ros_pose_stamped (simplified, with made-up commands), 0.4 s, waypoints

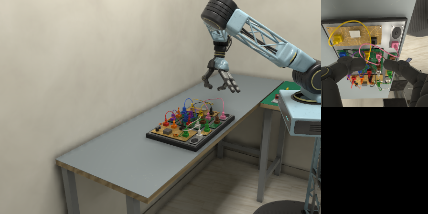R 486 -283 171, 10 24 -96, -88 47 3, 33, tips 0 -29 158, 30 125 157, 0 27 160, -30 125 157. Base. Camera 443 1474 739, 18 -92 -36, -98 -19 -3
pose: {position: {x: 0.4864, y: -0.2830, z: 0.1714}, orientation: {x: -0.506, y: 0.852, z: 0.080, w: 0.106}}
gripper: {position: 0.0331}
thumb: {thumb_x: 0.0000, thumb_y: -0.0290, thumb_z: 0.1576}
index: {index_x: 0.0303, index_y: 0.1251, index_z: 0.1566}
middle: {middle_x: 0.0000, middle_y: 0.0273, middle_z: 0.1600}
ring: {ring_x: -0.0303, ring_y: 0.1247, ring_z: 0.1570}
base: {forward: 0.0000, left: 0.0000, turn_left: 0.000}

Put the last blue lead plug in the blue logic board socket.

pose: {position: {x: 0.4824, y: -0.2866, z: 0.1403}, orientation: {x: -0.505, y: 0.853, z: 0.079, w: 0.104}}
gripper: {position: 0.0332}
thumb: {thumb_x: 0.0000, thumb_y: -0.0289, thumb_z: 0.1575}
index: {index_x: 0.0303, index_y: 0.1251, index_z: 0.1567}
middle: {middle_x: 0.0000, middle_y: 0.0275, middle_z: 0.1598}
ring: {ring_x: -0.0303, ring_y: 0.1246, ring_z: 0.1573}
